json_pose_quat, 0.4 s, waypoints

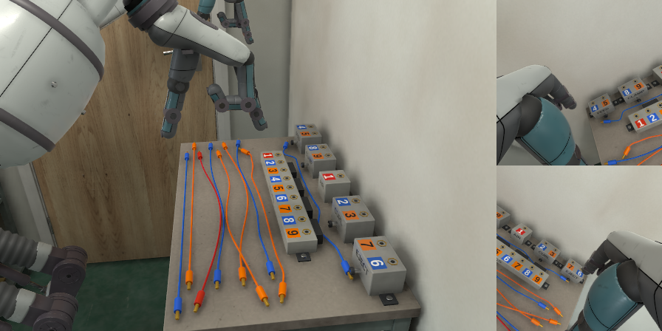R 596 -458 1144, 0 0 -100, 100 0 0, 81, tips 21 -13 152, 21 121 155, 8 55 93. L 678 45 1162, 0 0 -100, -100 0 0, 81, tips 22 13 152, 21 -121 155, 8 -54 93. Camera 537 -1015 1372, 16 87 -47, 98 -19 -2
{"right": {"position": [0.596, -0.458, 1.144], "rotation": [0.000, 0.707, 0.707, 0.000], "gripper": 0.081, "thumb": [0.021, -0.013, 0.152], "index": [0.021, 0.121, 0.155], "middle": [0.008, 0.055, 0.093]}, "left": {"position": [0.678, 0.045, 1.162], "rotation": [0.000, 0.707, -0.707, 0.000], "gripper": 0.081, "thumb": [0.022, 0.013, 0.152], "index": [0.021, -0.121, 0.155], "middle": [0.008, -0.054, 0.093]}}

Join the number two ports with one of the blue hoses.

{"right": {"position": [0.599, -0.459, 1.140], "gripper": 0.060, "thumb": [0.022, 0.003, 0.153], "index": [0.022, 0.109, 0.154]}, "left": {"position": [0.680, 0.044, 1.157], "gripper": 0.060, "thumb": [0.022, -0.003, 0.153], "index": [0.022, -0.109, 0.154]}}
